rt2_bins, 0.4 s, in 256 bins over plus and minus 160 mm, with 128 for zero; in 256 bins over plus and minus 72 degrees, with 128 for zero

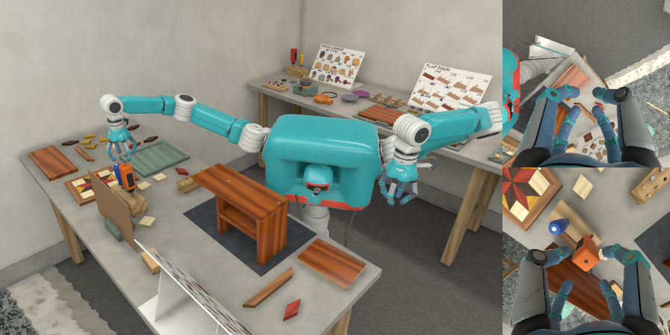R 228 -761 266, -1 0 -100, 52 85 0, 65, tips 0 -39 123, 39 0 123, 0 39 123, -39 0 123. L 383 242 349, 1 0 -100, 44 90 0, 29, tips 0 21 123, 22 0 123, 0 -21 123, -22 0 123. Base. Camera 1287 78 967, -82 -24 -52, -27 96 -2

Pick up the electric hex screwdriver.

0 136 130 92 128 128 129 129 128 127 128 130 128 129 128 131 128 125 128 129 128 128 128 128 128 128 196 128 128 128 128 128 128 128 128 128 128 128 128 128 128 128
